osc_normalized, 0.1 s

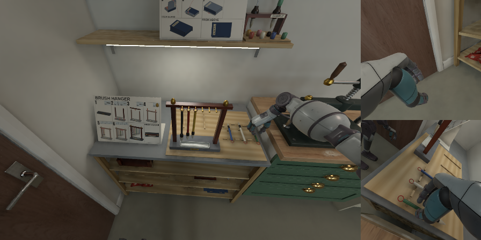R 697 -518 864, 4 -22 -98, 11 97 -21, 17, tips 21 39 153, 30 77 155, 6 77 155. L 215 324 365, 25 1 -97, -25 -97 -7, 40, tips 21 -27 153, 30 -88 154, 6 -88 155. Base. Camera 130 -3 1538, 72 -2 -70, -3 -100 0

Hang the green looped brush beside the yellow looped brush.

[0.003, -0.001, -0.050, 0.002, -0.001, 0.006, 0.72, 0.000, 0.000, 0.000, 0.000, 0.000, 0.000, 0.000, 0.000, 0.000, 0.000, 0.000, 0.000, 0.000, 0.000, 0.000, 0.32, 0.000, 0.000, 0.000, 0.000, 0.000, 0.000, 0.000, 0.000, 0.000, 0.000, 0.000, 0.000]
